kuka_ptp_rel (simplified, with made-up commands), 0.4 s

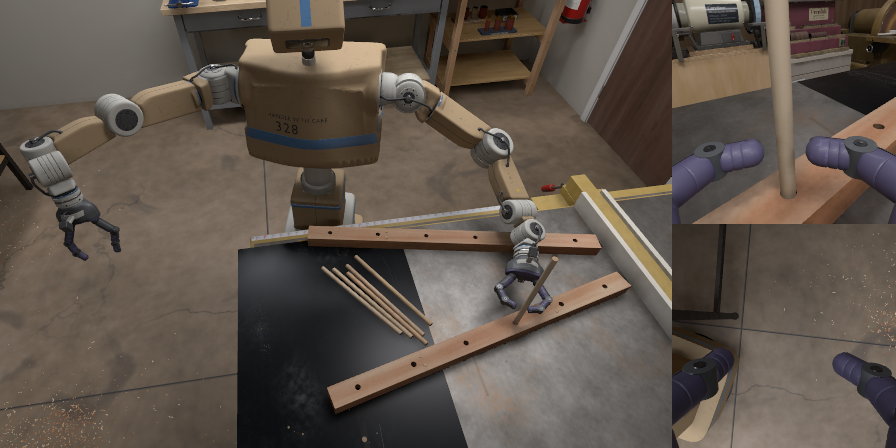R joints 95 37 5 2 -84 -80 120, 525 -480 145, 24 17 -96, 32 -94 -9, 65, tips 0 -41 146, 0 41 147. L joints 19 64 -32 61 8 30 158, 556 576 85, 97 -21 -8, -21 -98 -1, 24, tips 0 21 130, 0 -20 130. Torso joints 491. Base. Camera 1113 209 987, -66 -9 -75, -11 99 -2

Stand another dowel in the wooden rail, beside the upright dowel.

R: PTP_REL {A1 -0.31, A2 -0.04, A3 0.00, A4 0.18, A5 0.16, A6 0.16, A7 -0.13}
R: GRIP(65.8)
L: PTP_REL {A1 -10.94, A2 2.35, A3 10.85, A4 6.24, A5 -0.74, A6 -1.00, A7 -0.14}
L: GRIP(23.7)
SET_torso({t1 1.3})
